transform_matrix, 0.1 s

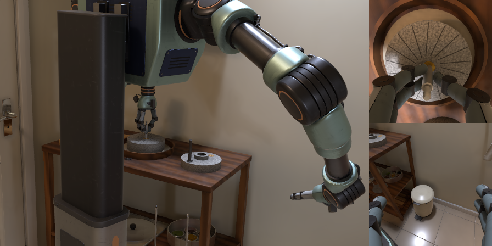R 356 -411 988, 72 51 -47, 61 -79 7, 126, tips 0 -75 146, 12 74 147, -12 74 147. L 513 462 957, 0 0 -100, 100 -5 0, 8, tips 0 12 145, 12 -12 147, -12 -12 147. Base. Camera -772 -912 1490, 72 65 -26, 68 -73 5
right matrix: 0.331 0.613 0.717 0.356 0.341 -0.786 0.515 -0.411 0.880 0.074 -0.470 0.988; gripper: 0.126; thumb: 0.000 -0.075 0.146; index: 0.012 0.074 0.147; middle: -0.012 0.074 0.147
left matrix: 0.048 0.999 0.000 0.513 0.999 -0.048 0.001 0.462 0.001 0.000 -1.000 0.957; gripper: 0.008; thumb: 0.000 0.012 0.145; index: 0.012 -0.012 0.147; middle: -0.012 -0.012 0.147
base: 0.000 0.000 0.000

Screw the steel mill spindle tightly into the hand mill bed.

right matrix: 0.331 0.613 0.717 0.356 0.341 -0.786 0.515 -0.411 0.880 0.074 -0.469 0.988
left matrix: 0.048 0.999 0.001 0.513 0.999 -0.048 0.001 0.462 0.001 0.000 -1.000 0.957; gripper: 0.000; thumb: 0.000 0.010 0.145; index: 0.012 -0.010 0.147; middle: -0.012 -0.009 0.147
